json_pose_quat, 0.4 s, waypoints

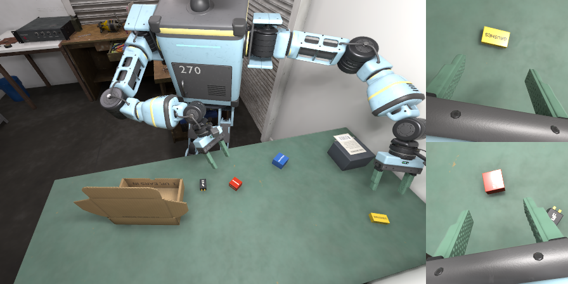R 427 131 113, 31 49 -81, 85 -53 0, 66. L 457 711 109, 48 0 -88, 0 -100 0, 78. Base. Camera 877 186 701, -67 -12 -73, -17 99 -1
{"right": {"position": [0.427, 0.131, 0.113], "rotation": [0.148, -0.833, -0.461, -0.268], "gripper": 0.066}, "left": {"position": [0.457, 0.711, 0.109], "rotation": [0.000, -0.969, 0.001, -0.246], "gripper": 0.078}, "base": [0.000, 0.000, 0.000]}

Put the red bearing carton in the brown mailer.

{"base": [-0.001, 0.008, -0.006]}
